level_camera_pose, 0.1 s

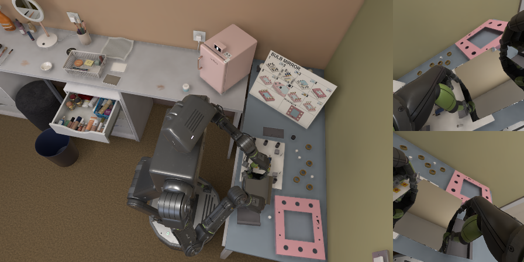R 284 1358 365, 3 98 17, 97 1 -24, 34, tips 14 13 124, 15 81 125, 6 43 74, -10 40 66, -22 39 60. L 322 1362 522, -4 98 -18, -97 1 23, 35, tips 14 -13 125, 15 -81 126, 7 -44 74, -9 -40 66, -21 -39 60. Base. Camera 1441, 0 87 49, 100 0 0
R571839341503598517597501476034t500500500i500500500m500500500r500500500l500500500 L580841380496598482403501523035t500500500i500500500m500500500r500500500l500500500 B500500500

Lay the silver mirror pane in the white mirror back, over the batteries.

R576839353504598518597501477033t508500500i502498500 L584841390496598482403501523034t508500500i502501500
